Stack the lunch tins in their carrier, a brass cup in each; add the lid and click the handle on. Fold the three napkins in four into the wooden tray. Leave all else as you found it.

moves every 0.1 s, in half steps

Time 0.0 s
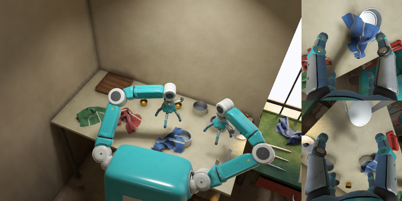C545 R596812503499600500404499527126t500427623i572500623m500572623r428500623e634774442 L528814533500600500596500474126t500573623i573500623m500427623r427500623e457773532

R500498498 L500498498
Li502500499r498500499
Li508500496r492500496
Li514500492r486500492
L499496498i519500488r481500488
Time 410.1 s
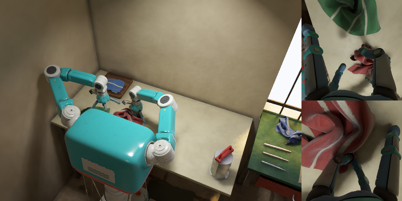C545 R477861579500600500582500558000t500493624i591500613m500505624r410500614e526784530 L428829566500600499466501594046t500529623i593500611m500470623r404500608e357770577

Ri495500504r505500504
Ri496500503
hold
hold
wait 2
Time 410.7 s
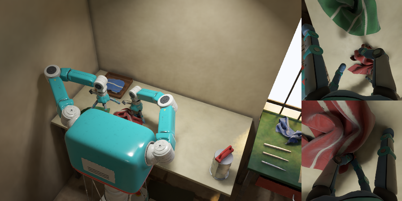C545 R477861579500600500582500558000t500493624i585500618m500505624r415500617e526784530 L428829566500600499466501594046t500529623i593500611m500470623r404500608e357770577

hold
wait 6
R500496498500502500500 L502500499t500495500m500505500
R504486499500504500500 L507502497
R508474502500504500500 L512504494502500500500t500495500m500505500
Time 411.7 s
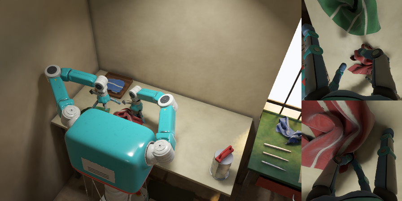C545 R478860579500600500583500556000t500493624i585500618m500505624r415500617e527784530 L428830566500600499466501594039t500526623i593500611m500473623r404500608e357770577

R507466504500506500500 L514504491t500497499i503500497m500505499r500500501
R511470507500510500500 L524506487t500491497i501500499m500514495r503500502
R516476510500512500500 L530510484t500499500i502500498m500501500r500500501
R520482513500514500500 L535512483t500502501i502500498m500497501
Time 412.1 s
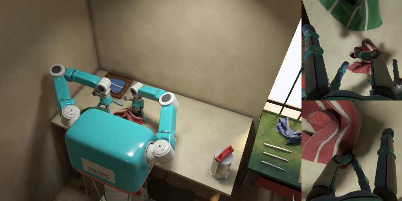C545 R481855581500600500586500551000t500493624i585500618m500505624r415500617e528780529 L433832563500600500466500594024t500520621i592500612m500482621r406500611e364772581

R520484513500514500500 L535510482i502500498
R518486512500512500500 L535510482500498498500i504500496e546502515
R518488512500512500500 L537510482e546506515
R518488512500514500500 L535510482e544510514
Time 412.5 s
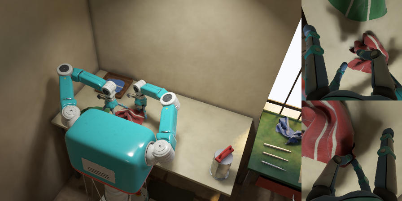C545 R485852584500600500591500542000t500493624i585500618m500505624r415500617e530780529 L441835560500600500465500594034t500524623i592500612m500476623r404500609e374774584

R518488512500514500500 L535510482
R518488510500512500500 L535510482
R520488513500512500500 L535510482
R518486512500514500500 L535510483
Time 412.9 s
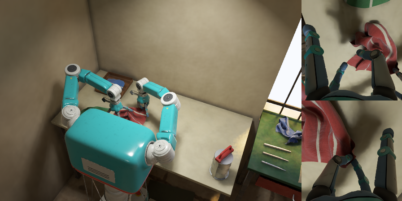C545 R489850587500600500594501533000t500493624i585500618m500505624r415500617e530779529 L449837556500600500465500594034t500524623i592500612m500476623r404500609e384776587

R518486512500514498500 L535510482500498500500
R518488512500512498500 L535510482
R516488512500512500500 L533510481
R514490509502512500500 L530508484
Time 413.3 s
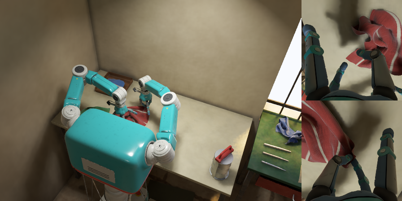C545 R493848590500600499597500523000t500493624i585500618m500505624r415500617e530779529 L457840552500600500464500593034t500524623i592500612m500476623r404500609e395778587

R514490509502510500500 L528506486
R511490507500508500500 L521506489
R505492503 L512504493
R502496500500502500500 L505500495
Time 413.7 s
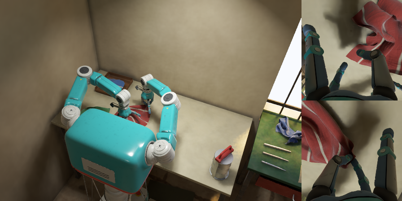C545 R495846591500600500598500517000t500493624i585500618m500505624r415500617e530779529 L462842550500600500464500593034t500524623i592500612m500476623r404500609e400780587

hold
hold
hold
L502502499
